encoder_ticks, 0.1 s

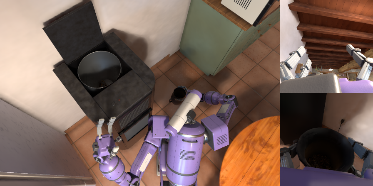R joints 103 59 -106 79 -137 -33 21, 679 -7 319, 25 90 -35, 97 -26 1, 120. L joints -35 24 133 110 73 45 136, 17 412 1304, 27 -33 90, -90 -43 11, 128. Torso joints 22. Camera -160 255 2143, 41 6 -91, 9 -100 -2
3219,2722,843,2952,487,1667,2289,120,1649,2316,3559,3302,2877,2564,3598,128,22

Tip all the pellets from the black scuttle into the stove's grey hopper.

3222,2725,843,2959,488,1670,2291,99,1649,2315,3559,3301,2877,2565,3599,128,22
